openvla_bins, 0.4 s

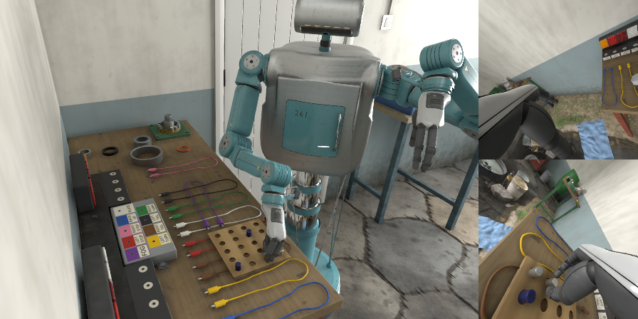R 77 262 972, -28 87 41, 14 45 -88, 10, tips 15 29 124, 15 65 125, 7 43 74. L 403 -15 798, -3 87 49, 30 -46 84, 96, tips 15 12 123, 21 -106 124, 4 -106 125. Base. Camera 1578, 3 -87 -49

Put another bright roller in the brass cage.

128 128 128 128 128 128 4 129 132 127 129 124 127 128 128 127 128 128 128 128 128 128 255 128 128 128 128 128 128 128 128 128 128 128 128
